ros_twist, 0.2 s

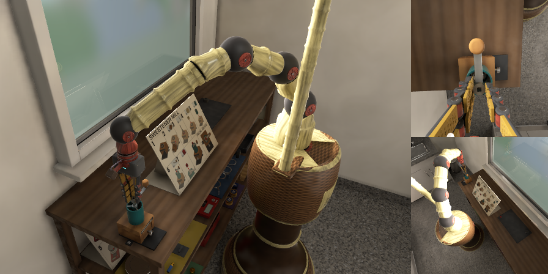R 310 675 1012, -1 0 -100, -97 -23 1, 20. Base. Camera -338 1153 1823, 48 -66 -58, -79 -61 4

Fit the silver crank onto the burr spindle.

twist: {linear: {x: 0.000, y: 0.000, z: -0.036}, angular: {x: 0.00, y: 0.00, z: 0.02}}
gripper: {position: 0.012}
cmd_vel: {linear: {x: 0.000, y: 0.000}, angular: {z: 0.00}}
